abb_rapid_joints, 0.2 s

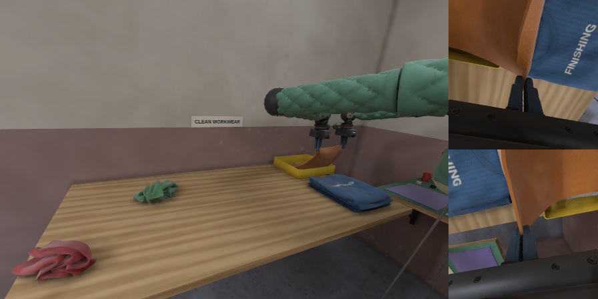R joints 84 55 -98 102 86 -81 -43, 765 -331 227, -6 0 -100, 100 0 -6, 3. L joints 82 19 -94 92 84 -84 -16, 759 -89 226, -5 0 -100, -100 0 5, 4. Torso joints 835. Base. Camera -83 925 531, 87 -40 -28, -40 -91 7
T_ROB_R: MoveAbsJ [84.2,55.0,-97.6,102.0,86.1,-80.6,-42.6], vmax, fine, tool0;
T_ROB_R: g_MoveTo 2.7;
T_ROB_L: MoveAbsJ [81.5,18.8,-94.3,92.5,83.9,-83.9,-15.8], vmax, fine, tool0;
T_ROB_L: g_MoveTo 4.4;
Set_torso [835.4];
Set_base [0.0,0.0,0.0];

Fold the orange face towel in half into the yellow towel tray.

T_ROB_R: MoveAbsJ [84.0,54.2,-97.4,100.5,85.5,-80.2,-43.1], vmax, fine, tool0;
T_ROB_R: g_MoveTo 0.9;
T_ROB_L: MoveAbsJ [81.4,18.6,-94.0,91.0,83.5,-83.5,-17.0], vmax, fine, tool0;
T_ROB_L: g_MoveTo 2.7;
Set_base [0.0,0.1,0.0];
